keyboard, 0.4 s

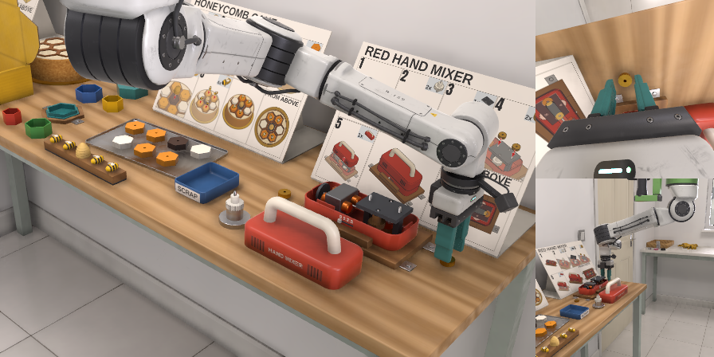R 336 688 1033, 1 100 0, -65 0 -76, 35. Base. Camera 722, 2 48 88, 100 -3 0

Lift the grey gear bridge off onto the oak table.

> a22 r69 w15 z39
